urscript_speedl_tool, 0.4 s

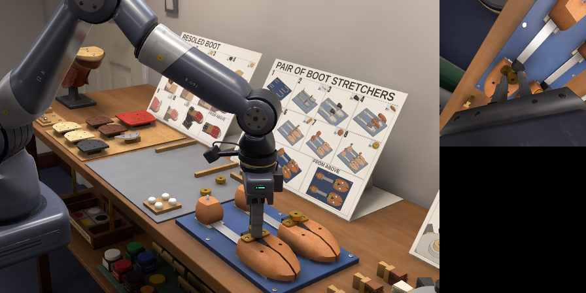R 76 511 913, 1 100 0, -3 0 100, 23. Base. Camera 577, 1 36 93, 100 -2 0

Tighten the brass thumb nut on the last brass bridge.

speedl(in_tool([0.000, -0.001, 0.000, 0.00, 0.00, 0.03]), a=5)
rq_move(178)
set_base([0.000, 0.000, 0.000])
